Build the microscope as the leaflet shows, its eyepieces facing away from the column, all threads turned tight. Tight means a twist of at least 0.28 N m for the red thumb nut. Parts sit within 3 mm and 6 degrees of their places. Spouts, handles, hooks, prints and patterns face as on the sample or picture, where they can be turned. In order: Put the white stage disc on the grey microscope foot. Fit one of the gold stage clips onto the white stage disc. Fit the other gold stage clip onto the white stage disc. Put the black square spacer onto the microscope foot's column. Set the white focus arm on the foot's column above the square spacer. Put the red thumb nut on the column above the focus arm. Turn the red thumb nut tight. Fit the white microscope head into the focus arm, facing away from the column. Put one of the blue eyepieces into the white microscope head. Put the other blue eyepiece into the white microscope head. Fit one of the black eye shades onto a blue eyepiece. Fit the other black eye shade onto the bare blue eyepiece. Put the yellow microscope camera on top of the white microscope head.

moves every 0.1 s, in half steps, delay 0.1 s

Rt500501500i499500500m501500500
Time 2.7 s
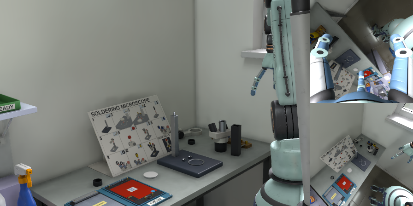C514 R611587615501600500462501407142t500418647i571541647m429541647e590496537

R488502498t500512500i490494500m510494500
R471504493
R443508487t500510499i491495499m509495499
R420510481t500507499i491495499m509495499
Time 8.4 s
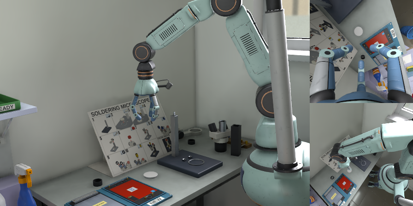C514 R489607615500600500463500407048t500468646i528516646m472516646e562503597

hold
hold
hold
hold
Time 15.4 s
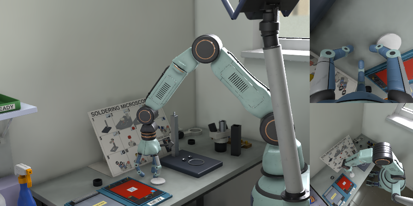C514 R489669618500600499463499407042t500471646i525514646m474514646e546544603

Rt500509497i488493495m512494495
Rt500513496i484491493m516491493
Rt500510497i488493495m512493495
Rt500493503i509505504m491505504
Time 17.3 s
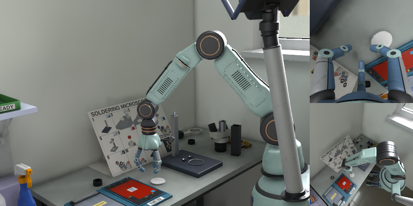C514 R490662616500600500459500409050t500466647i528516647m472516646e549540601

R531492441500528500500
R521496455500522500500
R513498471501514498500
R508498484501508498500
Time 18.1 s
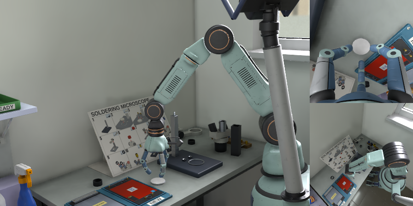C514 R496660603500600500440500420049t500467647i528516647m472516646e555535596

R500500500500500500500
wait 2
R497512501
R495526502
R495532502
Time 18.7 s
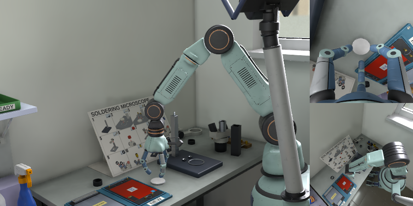C514 R496661603500600500440500420049t500467647i528516647m472516646e555536596

R500528500
R503520499
R500512500
R500506500
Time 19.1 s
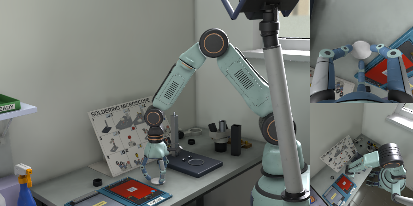C514 R496667603500600500440500420049t500467647i528516647m472516646e550539596

hold
R500502500
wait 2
Ri500499500
Rm504498500
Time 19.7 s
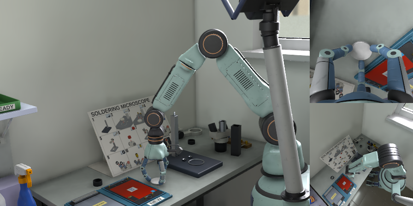C514 R496668603500600500440500420048t500467647i528516647m473516647e550539596

hold
Rm504498500
Rt500505499i494497499m504497499
Rt500506499i492496498m505497498
Rt500507498m506496497
Rt500506499i492496498m507496498
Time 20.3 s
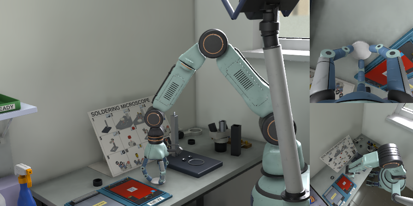C514 R496668603500600500440500420042t500471646i526515646m475514646e550539596

Rt500506498i491495497m508496497
Rt500507498i490494497m509495497
Ri489494496m510494496
Rt500508497i488493495m511494495
Rt500509497i487492495m513493495
Rt500510496i486492494m514492494
Rt500511496i484491494m515492494
Rt500512496i483491493m516491493
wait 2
R500498500
R502492501
R507484505
R516480514500502500500
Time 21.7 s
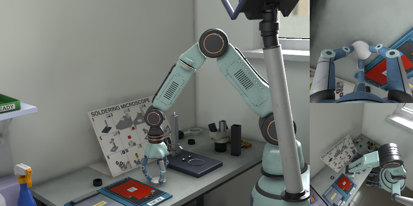C514 R496666603500600500440500420042t500471646i525515646m475514646e552538596

R537478531500504500500
R561478548500506500500
R575474562500508500500
R580474566501508498500
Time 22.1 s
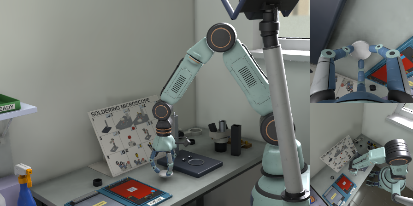C514 R508661613499600500437499423042t500471646i525515646m475514646e561532599

R584474568501508498500
R586472568501510498500
R584472568501510498500
R579474564501508498500
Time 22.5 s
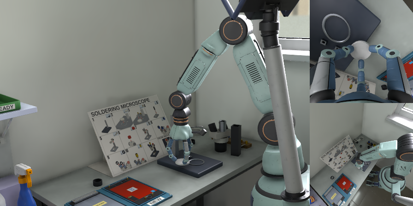C514 R524656625500600500432500426042t500471646i525515646m475514646e571528600

R566482552501506498500
R547492539501506498500
R526504522
R509512510
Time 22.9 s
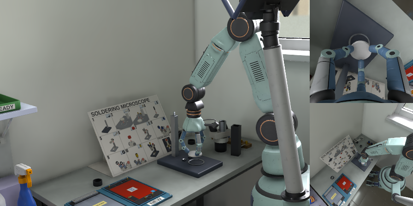C514 R536653635500600499429499430042t500471646i525515646m475514646e579525599

R501510503
R500506500
hold
hold
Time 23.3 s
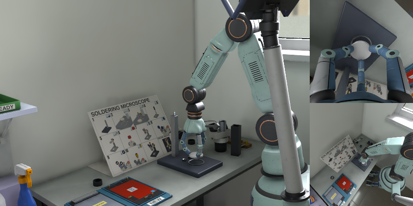C514 R537655636500600500429500430042t500471646i525515646m475514646e578526600

hold
R501514498
R499526497
R498524499
R500516500
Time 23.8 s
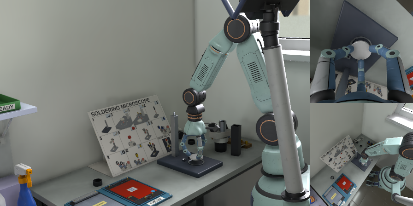C514 R537659636501600500429500430042t500471646i525515646m475514646e575527602

R501514498
R500514500
R499512502501500503500
R500510500
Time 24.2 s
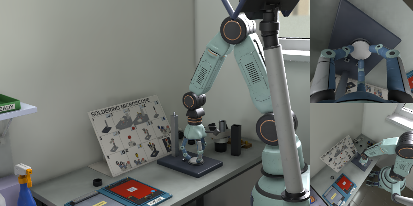C514 R537661636501600500429500430042t500471646i525515646m475514646e573528603

R501506498500500500500
hold
hold
R500500500
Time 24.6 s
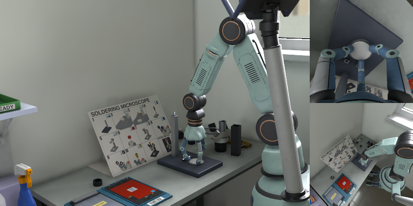C514 R537662636500600500429500430042t500471646i525515646m475514646e573528604

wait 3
Rt500511496i485491494m515492494
Rt500505498i492495497m508496497
Rt500497500i501501499m499502499
Rt500493500i506503500m494504500
Rt500492501i507504501m493505501
Rt500493501i506503501
Rt500498500i502501500m498501500
hold
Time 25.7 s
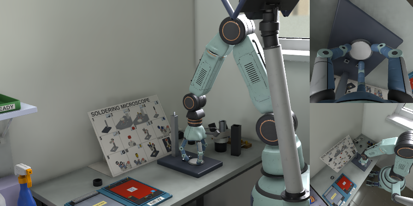C514 R537662636500600500429500430057t500463647i531518647m469518647e573528604

Rt500501500
hold
R500496500
R500486500
R500476500
R500474500
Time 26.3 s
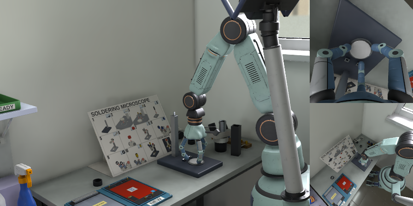C514 R537660636500600500429500430056t500463646i531518646m469518646e574528603

R500480500
hold
hold
hold
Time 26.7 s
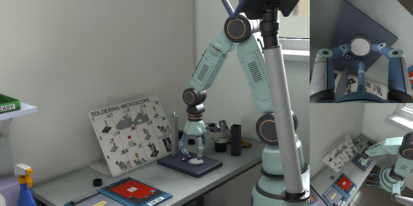C514 R537657636500600500429500430056t500463646i531518646m469518646e577526601

R500480500t500509500i492495500m508496500
R500454500t500512500i490494500m510495500
R500426500t500512500i490494500m510494500
R500408500t500508500i493496500m507496500
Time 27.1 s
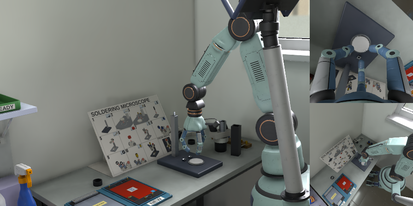C514 R537648636500600500429500430036t500474647i523513647m477513646e583524596

R499396502t500508497i489494496m510494496
R501390503t500504500i496498500m503498500
R506392507t500509496i490494495m510494495
R516396514500502500500t500517492i480488488m520488488
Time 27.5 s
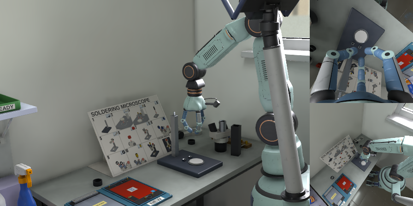C514 R537628636500600500429500430021t500481645i516509645m484509645e592521589

R539418534498518499500t500502499i497498499m502499499
R561442553498536499500t500504499i493496497m506497498
R575470567501544498500t500490506i511507507m490507507
R580490571501544498500t500492504i510506505
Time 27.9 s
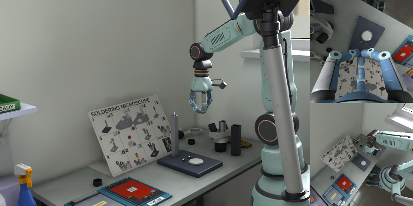C514 R547612644499600500418499443002t500489642i506503641m492504641e598520581

R585506575501544498500
R586516573501546498500
R584526572501546498500
R582536571501546498500m499500500
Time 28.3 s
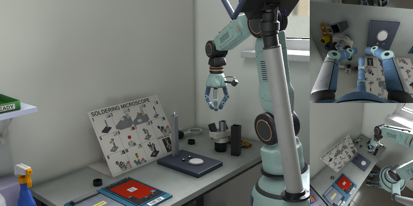C514 R565613659499600500404499473022t500481646i517509646m484510647e593521582

R579546568501546498500
R578556565501548498500
R575562562501550498500
R570566558501546498500
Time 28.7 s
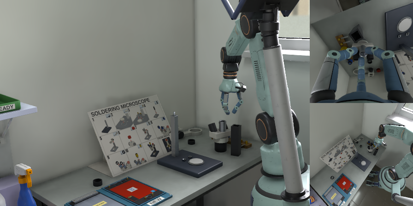C514 R581623673499600499400499507023t500481646i517509646m483510647e589522595

R570570558501546498500
R568572558501546498500
R562568551501544498500
R555564546501542496500
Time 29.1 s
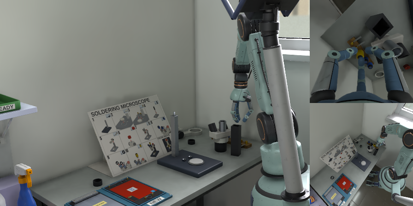C514 R597638687499600499410500543023t500481646i517509646m483510647e590527617

R539560532501528498500
R522552517
R510536508
R503522503503500499500
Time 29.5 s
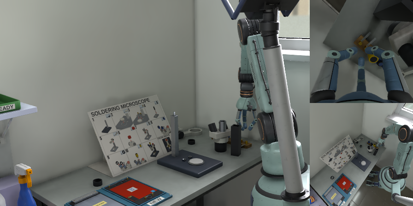C514 R603649692500600499416500554023t500481646i517509646m483510647e592531627

R500512500
R501506498
hold
R500502500
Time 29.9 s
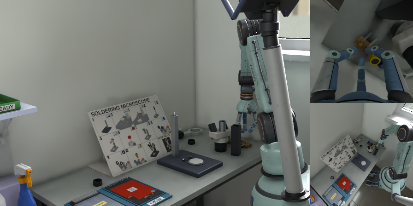C514 R603651691500600500416500554023t500481646i517509646m483510647e592532627

hold
hold
R501518498
R501538498
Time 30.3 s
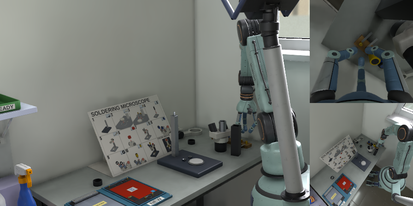C514 R603652691500600500416500554023t500481646i517509646m483510647e592532628

R501550498500498500500
R500552500
R498542499
R499528497
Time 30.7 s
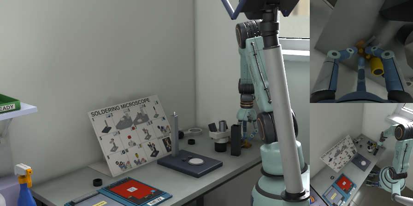C514 R603662691500600500415500553023t500481646i517509646m483510647e592536635

R501516498
hold
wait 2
Rt500505500i496498500m504498500
hold
